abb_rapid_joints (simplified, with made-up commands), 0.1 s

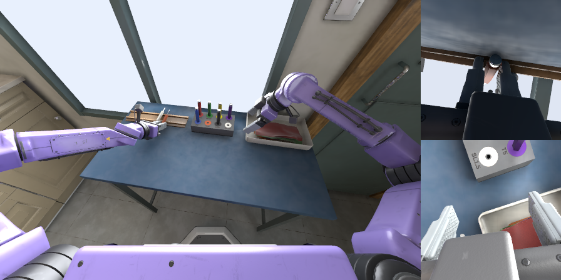R joints 89 57 102 104 -55 -86 -1, 545 -163 109, 23 44 -87, 94 -32 9, 93. L joints 128 57 31 115 -150 -25 -85, 608 240 22, 78 -28 -56, 34 94 0, 20. Torso joints 609. Base. Head 0 52. Camera 125 0 518, 62 0 -79, 0 -100 0
T_ROB_R: MoveAbsJ [88.6,57.2,102.4,104.1,-55.3,-86.0,-1.2], v10, fine, tool0;
T_ROB_R: g_MoveTo 92.7;
T_ROB_L: MoveAbsJ [127.6,57.1,31.0,114.6,-150.4,-24.6,-84.7], v10, fine, tool0;
T_ROB_L: g_MoveTo 19.9;
Set_torso [608.8];
Set_base [0.0,0.0,0.0];
Set_head [0.0,52.0];

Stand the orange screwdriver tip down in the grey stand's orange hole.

T_ROB_L: MoveAbsJ [126.4,57.5,31.8,114.5,-150.8,-24.9,-84.8], v50, fine, tool0;
Set_head [-0.2,52.1];
